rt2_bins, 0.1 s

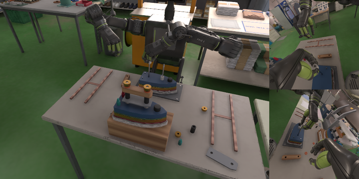R 471 -195 222, -4 2 -100, 40 92 0, 16, tips 15 31 125, 24 62 125, 6 62 125, -10 40 66, -22 40 59. L 422 -13 190, -21 -16 -96, -50 87 -4, 11, tips 16 -32 124, 23 -58 125, 6 -59 125, -10 -43 56, -22 -42 51. Base. Camera 1228 191 667, -72 -26 -64, -34 94 0

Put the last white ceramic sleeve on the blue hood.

0 128 128 128 128 128 128 213 128 128 128 128 128 128 128 128 128 128 128 128 128 128 128 128 128 122 128 128 128 255 128 128 128 128 128 128 128 128 128 128 128 128 128 128 128 128 128 128
